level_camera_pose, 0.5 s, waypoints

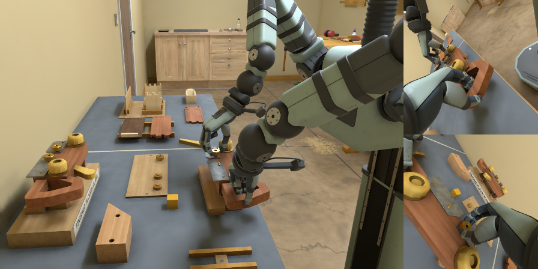R 39 390 863, 0 100 0, -96 0 -29, 18, tips 12 24 104, 20 54 105, 5 54 105, -9 36 47. L 99 420 672, 0 100 -1, 15 -1 -99, 18, tips 13 -24 104, 21 -57 106, 5 -53 106, -8 -36 47. Base. Camera 1357, 0 37 93, 100 0 0
R510597466500600500404500471018t500500500i500500500m500500500r500500500 L525605418500600499515499401018t500500500i500500500m500500500r500500500 B500500500

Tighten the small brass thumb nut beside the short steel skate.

R510597466500600500421499561005 L525605418500600499515499401003t500479492i499510498m500510495
